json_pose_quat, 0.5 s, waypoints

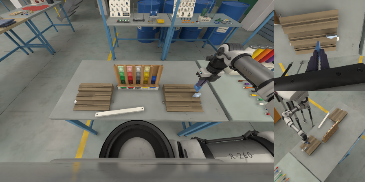R 609 -395 201, 0 0 -100, 9 -100 0, 7. Base. Head 0 54. Camera 243 0 645, 58 0 -81, 0 -100 0
{"arm": {"position": [0.609, -0.395, 0.201], "rotation": [0.001, 0.999, 0.046, 0.001], "gripper": 0.007}, "base": [0.000, 0.000, 0.000], "head": [0.001, 0.950]}

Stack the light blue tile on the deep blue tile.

{"arm": {"position": [0.663, -0.296, 0.254], "rotation": [0.001, 0.939, 0.343, 0.001], "gripper": 0.000}}
